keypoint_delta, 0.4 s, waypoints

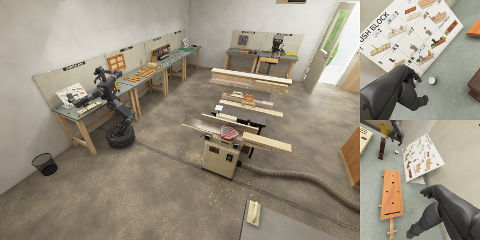R -1498 1223 2815, 0 100 0, -89 0 -46, 96, tips 15 -12 123, 21 106 124, 4 106 125, -13 107 122, -28 104 102. L -1744 1360 2301, 2 100 2, 71 1 -70, 25, tips 15 -20 124, 15 -75 125, 7 -43 74, -10 -40 66, -21 -39 59. Base. Camera 2289, -1 59 80, 100 1 0

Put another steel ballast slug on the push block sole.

R500500499t500500500 L490518534490500494505500495t500500500i500500500m500500500r500500500l500500500 B500500500
